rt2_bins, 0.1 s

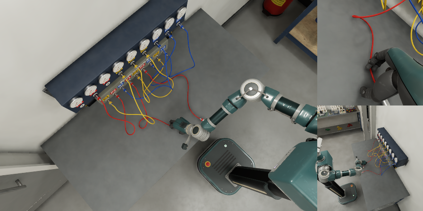R 496 181 16, -1 10 -100, 99 13 0, 42, tips 15 19 125, 24 74 125, 6 79 125, -10 41 66, -22 40 59. Base. Camera 457 364 1322, 16 -15 -97, -69 -72 0

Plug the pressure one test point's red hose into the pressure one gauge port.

0 132 123 131 128 128 128 148 128 128 128 128 128 128 128 127 127 128 128 128 129 128 128 128 128 128
